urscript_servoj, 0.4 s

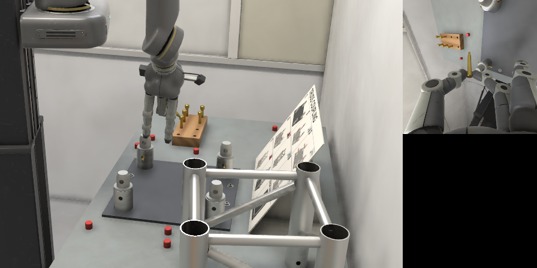R joints 45 42 3 139 43 41 0, 320 -42 239, 7 61 -79, -27 -75 -60, 9, tips 0 -18 175, 30 105 172, 0 14 177, -30 102 173. Torso joints 983. Base. Camera 237 -1446 775, 12 91 -41, 99 -11 4
servoj([0.7808, 0.7291, 0.0574, 2.4305, 0.7527, 0.7214, 0.0078])
rq_move(240)
set_thumb([0.000, -0.018, 0.175])
set_index([0.030, 0.105, 0.172])
set_middle([0.000, 0.014, 0.177])
set_ring([-0.030, 0.102, 0.173])
set_torso([0.983])
set_base([0.000, 0.000, 0.0000])

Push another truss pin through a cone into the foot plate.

servoj([1.0169, 0.7726, 0.0475, 2.3604, 0.5475, 0.8062, -0.3426])
rq_move(255)
set_thumb([0.000, 0.004, 0.165])
set_index([0.030, 0.108, 0.169])
set_middle([0.000, -0.020, 0.159])
set_ring([-0.030, 0.102, 0.174])
set_base([0.000, 0.000, -0.0003])
